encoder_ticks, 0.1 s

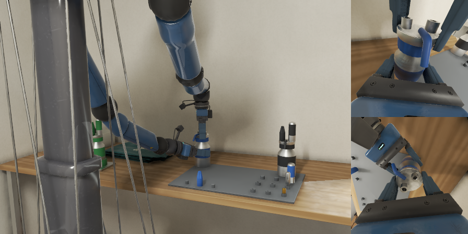R joints -19 49 35 0 -84 81, 655 -16 992, 0 0 -100, 88 48 0, 62. L joints -17 19 41 135 -20 39, 656 -15 916, 82 -51 -26, -52 -85 0, 71. Torso joints 831. Base. Camera -775 -730 1338, 85 51 -16, 51 -86 -3
1830,2607,2446,2047,1089,2966,62,1857,2266,2513,3580,1817,2497,71,831,0,0,2048

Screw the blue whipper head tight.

1830,2605,2448,2050,1089,3068,52,1851,2265,2516,3610,1834,2473,60,830,0,0,2048
